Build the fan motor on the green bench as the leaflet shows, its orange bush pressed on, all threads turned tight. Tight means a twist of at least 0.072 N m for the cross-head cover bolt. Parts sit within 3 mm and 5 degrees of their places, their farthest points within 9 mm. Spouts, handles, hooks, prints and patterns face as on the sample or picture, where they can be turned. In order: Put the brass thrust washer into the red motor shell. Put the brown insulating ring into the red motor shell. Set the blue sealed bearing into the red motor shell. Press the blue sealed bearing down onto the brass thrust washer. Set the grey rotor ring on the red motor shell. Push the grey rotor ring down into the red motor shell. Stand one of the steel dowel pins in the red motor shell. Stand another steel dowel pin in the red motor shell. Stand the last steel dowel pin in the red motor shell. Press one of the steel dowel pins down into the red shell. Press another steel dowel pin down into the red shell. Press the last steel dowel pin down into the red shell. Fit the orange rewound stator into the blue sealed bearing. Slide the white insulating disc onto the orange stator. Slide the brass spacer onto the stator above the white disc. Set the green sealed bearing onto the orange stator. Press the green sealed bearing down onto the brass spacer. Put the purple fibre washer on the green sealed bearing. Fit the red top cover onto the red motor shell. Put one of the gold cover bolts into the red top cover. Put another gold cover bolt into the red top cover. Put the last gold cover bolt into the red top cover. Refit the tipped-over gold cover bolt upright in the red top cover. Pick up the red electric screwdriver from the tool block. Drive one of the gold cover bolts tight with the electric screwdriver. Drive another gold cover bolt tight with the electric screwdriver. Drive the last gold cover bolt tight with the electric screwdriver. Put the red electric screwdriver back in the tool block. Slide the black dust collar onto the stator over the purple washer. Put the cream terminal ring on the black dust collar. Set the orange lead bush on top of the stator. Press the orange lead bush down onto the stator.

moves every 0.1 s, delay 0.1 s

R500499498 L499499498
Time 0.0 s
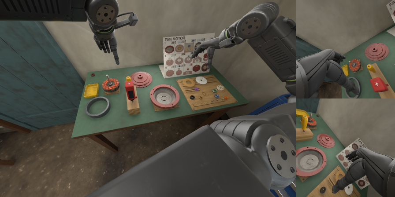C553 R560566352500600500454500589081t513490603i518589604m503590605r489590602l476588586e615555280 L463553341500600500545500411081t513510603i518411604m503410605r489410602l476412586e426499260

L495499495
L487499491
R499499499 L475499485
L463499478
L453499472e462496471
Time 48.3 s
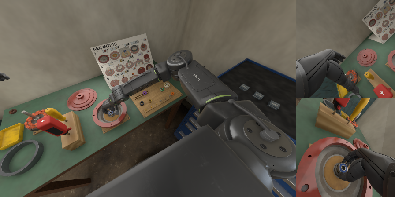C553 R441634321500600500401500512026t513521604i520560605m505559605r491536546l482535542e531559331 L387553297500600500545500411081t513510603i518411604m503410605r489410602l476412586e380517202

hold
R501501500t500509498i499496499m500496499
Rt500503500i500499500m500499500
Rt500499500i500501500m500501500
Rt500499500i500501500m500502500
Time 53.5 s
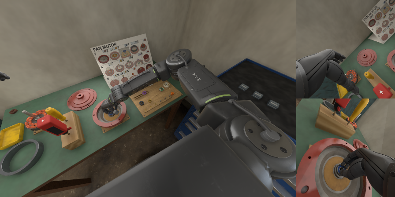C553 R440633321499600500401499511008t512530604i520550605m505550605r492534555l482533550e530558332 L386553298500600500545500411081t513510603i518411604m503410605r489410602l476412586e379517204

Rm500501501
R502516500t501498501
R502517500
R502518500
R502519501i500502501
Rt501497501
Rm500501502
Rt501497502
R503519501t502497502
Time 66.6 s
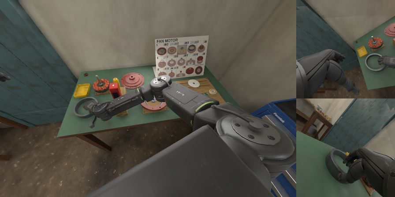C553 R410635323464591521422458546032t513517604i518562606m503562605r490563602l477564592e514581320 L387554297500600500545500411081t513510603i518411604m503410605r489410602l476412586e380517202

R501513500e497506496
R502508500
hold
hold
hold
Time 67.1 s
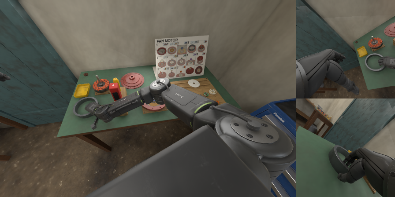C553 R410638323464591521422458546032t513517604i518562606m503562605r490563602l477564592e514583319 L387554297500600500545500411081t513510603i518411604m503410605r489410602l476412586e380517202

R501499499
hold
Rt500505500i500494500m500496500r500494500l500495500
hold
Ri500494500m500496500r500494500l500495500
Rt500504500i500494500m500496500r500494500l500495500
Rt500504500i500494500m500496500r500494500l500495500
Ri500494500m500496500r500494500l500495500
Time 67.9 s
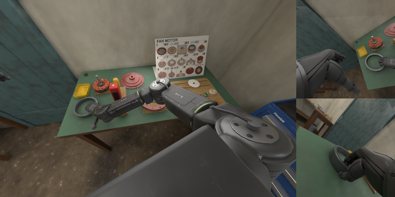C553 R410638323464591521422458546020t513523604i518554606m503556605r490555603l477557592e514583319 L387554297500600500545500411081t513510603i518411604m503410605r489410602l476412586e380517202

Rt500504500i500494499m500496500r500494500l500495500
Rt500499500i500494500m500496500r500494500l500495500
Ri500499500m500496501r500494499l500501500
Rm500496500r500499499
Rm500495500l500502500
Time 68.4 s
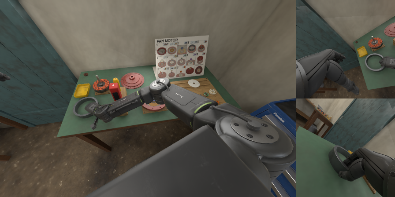C553 R410637323464591521422458546014t513523605i518549606m504550606r489548603l477554592e514583319 L387554297500600500545500411081t513510603i518411604m503410605r489410602l476412586e380517203

Rm500494500
Rm500495500
Rt500510498i500493498m500498499r500498499l500499500
Rt503530487i499483492m500493495r501495498l500498500
Rt506544473i498474486m501488492r501493497l500497499
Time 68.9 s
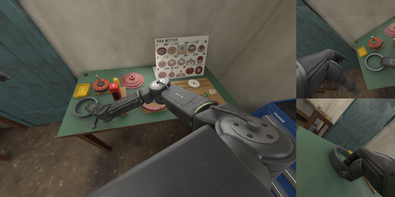C553 R410638323464591521422458546009t513526604i518548605m503546605r489549602l477554592e514583319 L387554297500600500545500411081t513510603i518411604m503410605r489410602l476412586e380517202

Rt508546467i498472483m501485491r501492497l500496499
Rt507545467i498471483
Rm499484491
R501498500501500501500t506544468r501491496
Ri498470482l501496500
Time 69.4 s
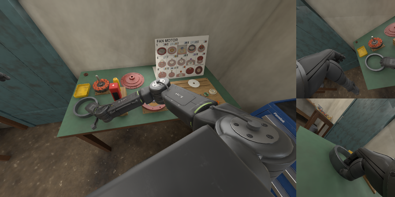C553 R410638323464591521421458545006t514528603i517547606m503545605r490548602l477552591e514583319 L387554297500600500545500411081t513510603i518411604m503410605r489410602l476412586e380517203

hold
hold
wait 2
R501489499
R501479499
R501463499500500501500
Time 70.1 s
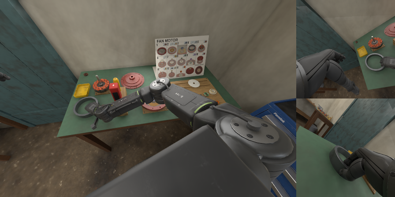C553 R410636323464591521421458546006t515528604i517547606m503545605r490548602l477551592e514581320 L387554297500600500545500411081t513510603i518411604m503410605r489410602l476412586e380517202

R502450499e504469514
R502438500501497502500e504462516
R503427499501495502500i498468480l500498499e506456517
R502424498501493503500e507455515
R502423499502493503500e508453513
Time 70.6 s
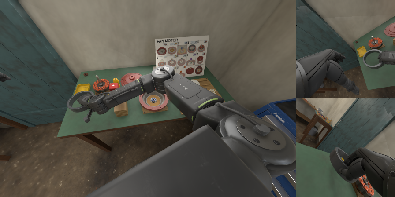C553 R410613323463591519420459543006t516529603i517549606m503545605r490547602l478549591e517567326 L387554297500600500545500411081t513510603i518411604m503410605r489410602l476412586e380517202

R502424499502493503500e508453510
R504425499502493503500t502543469m501486491e510450509
R509426500502492503500e516453507
R518430503502492503500e525456507
R533439506501492503500e540463508
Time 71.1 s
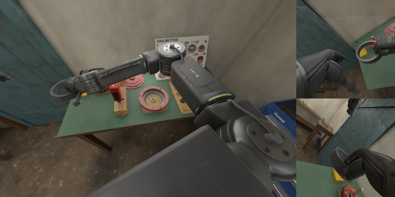C553 R412584323460590515416457534006t516528603i517548606m504545605r490546602l478549591e522547330 L387554297500600500545500411081t513510603i518411604m503410605r489410602l476412586e381517202

R548451509501493503500e554471508
R560467512501493503500e565480506
R567479513502493503500e571486502
R570488514502493503500e574491497
R571491513501492503500t501543469r500494497l501499500e576494491
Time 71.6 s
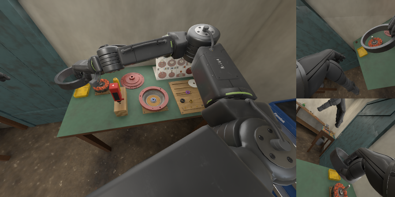C553 R437571328457589511414455525006t516529603i517548606m504545605r490546602l478548591e547537331 L387554297500600500545500411081t513510603i518411604m503410605r489410602l476412586e380517202

R571493513501492503500e576495485
R571493514501492503500e574492478
R571493514501493503500e570489472
R571493514501493503500e566490467
R571492514501493504500t500543470r501493497e564502464
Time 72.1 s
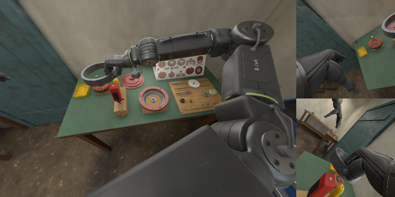C553 R466571334455589506412455515006t516528603i517548606m504545605r489546602l478548591e577534323 L387554297500600500545500411081t513510603i518411604m503410605r489410602l476412586e380517202

R570491515501494504500
R569491515501493504500
R570492514501493504500
R570492513501492504500
R570492513501492504500
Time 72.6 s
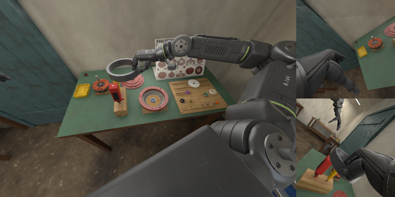C553 R491569340453588502412452508006t516528603i517548606m504545606r489546602l478548591e599544307 L387554297500600500545500411081t513510603i518411604m503410605r489410602l476412586e380517202

R570494513501492504500
R569499513501492504500
R564512512501493504500
R555528510501493503500t499543470m500486491r502492497
R539545507501493503500
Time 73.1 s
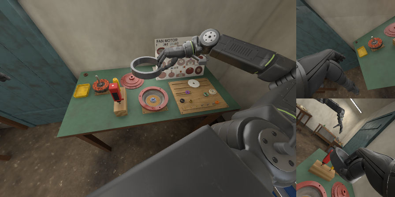C553 R517572345450587498413450498006t515528603i517548606m504545606r489546602l478548591e609550295 L387554297500600500545500411081t513510603i518411604m503410605r489410602l476412586e379517202

R524557504501493503500
R512564502501493503500
R505564500501493503500
R502551499501494502500
R501536498
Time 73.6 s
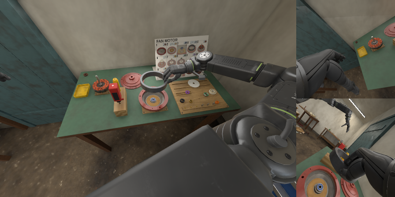C553 R523598347449586493415448489006t515528603i517548606m503545606r490547603l478549591e607552298 L387554297500600500545500411081t513510603i518411604m503410605r489410602l476412586e379517202

R501524498501497502500e493505509
R500520498e495506507
R500518498e495510506
R500520498500499502500e495511506
R500526498500499502500e494517505
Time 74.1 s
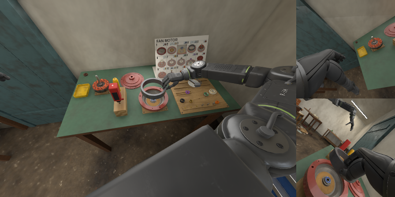C553 R523609347449586491416448486006t514528603i517548606m503545606r490547603l478549591e605554301 L387553297500600500545500411081t513510603i518411604m503410605r489410602l476412586e380517202

R500528498e494519504
R501526499e494520504
R501518499
R501509498
hold
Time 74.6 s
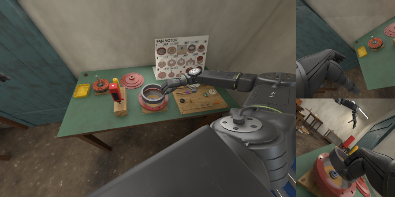C553 R523619346449586491416448486006t514528603i517548606m503545606r490547603l478549591e603561302 L387554297500600500545500411081t513510603i518411604m503410605r489410602l476412586e379517202

hold
R500497499
R500497499501500503500
hold
Rt500543471m501487492r500491495l499497499
hold
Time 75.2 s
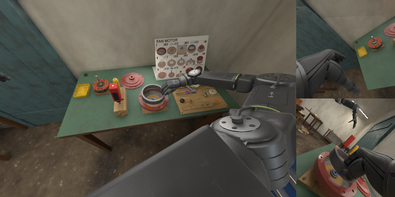C553 R523620346448585492416448486006t514528603i517548606m504545606r490547603l478549591e603561302 L387554297500600500545500411081t513510603i518411604m503410605r489410602l476412586e379517202

hold
R500496498500500503500
hold
hold
hold
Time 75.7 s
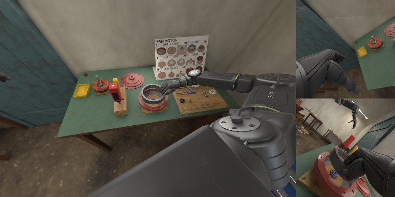C553 R523619346447585491417447486006t515528603i517548606m506545606r489546602l478549591e603561302 L387554297500600500545500411081t513510603i518411604m503410605r489410602l476412586e379517202

R500497499
hold
R501499498502500501500
R502503497504500499500
R502507497506500498500
R502509497
R501508498504500500500
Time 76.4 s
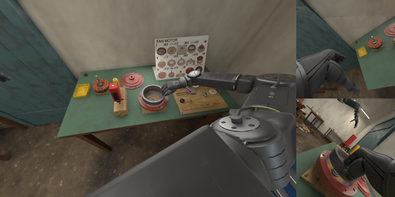C553 R524622346450587495415450483006t515528603i517548606m506545606r489546602l478549591e603561302 L387554297500600500545500411081t513510603i518411604m503410605r489410602l476412586e379517202

R501506498
R501503499
hold
hold
Ri497469480r502490495l500497499
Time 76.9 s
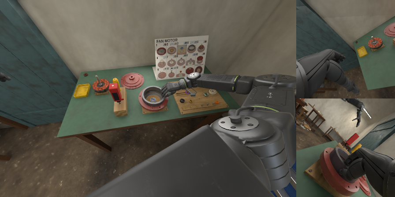C553 R524625346450587497415451483006t515528603i518548606m506545606r489546602l478549591e603562302 L387554297500600500545500411081t513510603i518411604m503410605r489410602l476412586e380517202

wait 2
R499500498500500499500t499527487i499481491m499493496r501495498l500498500
Rt499503500i500498500m500499500r500499500l499500500
Rt500499500i500501500m500501500r499501500l500501500
Rt500499500i501502500m501502500r499502500l500502500
R500499499t500499499i500502499m500502499r500503500l500503500
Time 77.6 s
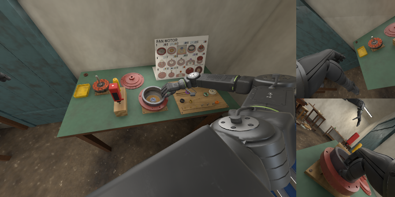C553 R524625346452588497414452483011t515525604i517550606m506546606r489547603l478549591e602562302 L387554297500600500545500411081t513510603i518411604m503410605r489410602l476412586e379517202

Rt500499499i500502499m500503499r500503500l500504500
Rt499496500i500507500m500508500r500508500l499507500
Rt498496500i500507499m499508500l499506501
Rt498498501i500504500r501505500
Rt498501501m498502500
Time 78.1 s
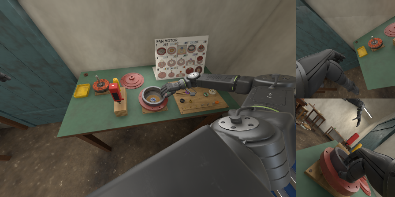C553 R524625346451587497414451483022t514521604i517557605m505554605r489555603l478557591e602562302 L387554297500600500545500411081t513510603i518411604m503410605r489410602l476412586e379517203

Rt499502501i500499501
Rt499502500i500499500m499500500
Rt499502500
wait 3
R500498499
R500495499
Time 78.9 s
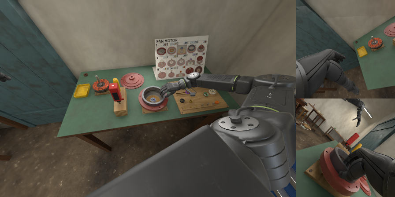C553 R524625346451587497414451483020t513523605i517556605m504555605r490556603l477557592e602562302 L387554297500600500545500411081t513510603i518411604m503410605r489410602l476412586e379517203

R500490499
R500484499
R500479499
R500476498
R500479499
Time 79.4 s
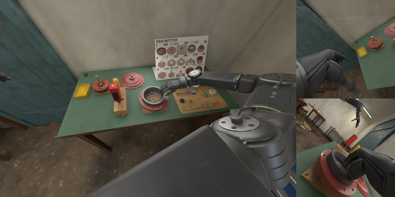C553 R524619346451587497414452483020t512523605i517556605m504555605r490556603l477557592e604559301 L387554297500600500545500411081t513510603i518411604m503410605r489410602l476412586e379517203

R500486499
hold
hold
Rt500499500
hold
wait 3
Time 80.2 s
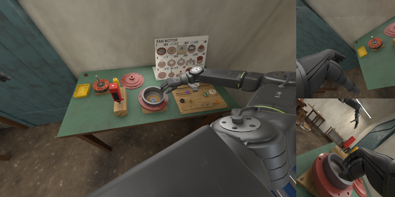C553 R524615346451587497414451483021t512523605i517556605m504555605r490556603l477557592e605558301 L387554297500600500545500411081t513510603i518411604m503410605r489410602l476412586e379517203

R499500498
hold
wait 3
R500499499t500495501i500507501m500503500
Rt500479501i501525499m499517501r499509501l499503500
Rt500460495i500541493m499536496r499527499l498515499
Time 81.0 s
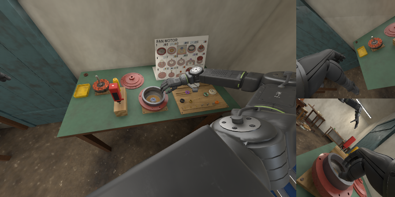C553 R524615346451587497414451483033t512517606i518564606m503560606r490558603l477558592e605558301 L387554297500600500545500411081t513510603i518411604m503410605r489410602l476412586e379517203

Rt500455486i500544486m500543491r500544491l496533491
Rt499465483i500530486m500536487r501542487l496540482
Rt500482488i500516489l497531481
Rt501492493m500512492r500513492l501515488
Rr500507495l502507493
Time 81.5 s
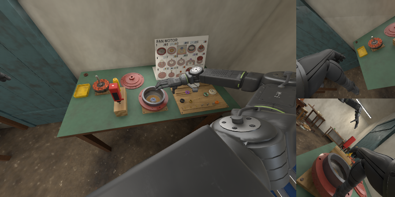C553 R524615346451587497414451483081t512470590i518609590m503608593r490607591l473602574e605558301 L387554297500600500545500411081t513510603i518411604m503410605r489410602l476412586e379517203

R499499499t501501500i500499501m500501499r500502498l502502497
R493499499500500495500t500503502m500498502
R486499499501500490500t500501501i500499501m500499501r500499501
R480499499501500485500t500504503i500498501m500499501
R476499500501500482500t500499500i500500501
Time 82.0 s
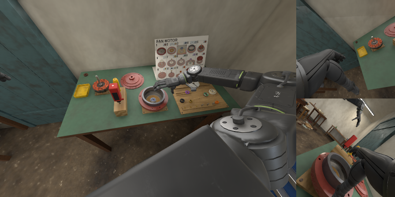C553 R520616346459591497410460482081t513471591i518608591m503609593r490609589l475602573e603559302 L387554297500600500545500411081t513510603i518411604m503410605r489410602l476412586e379517203

R474499501502500481500
R473499501502501480500i500501500
R474500501502501480500
R475502501502501481500
R479505501502501484500
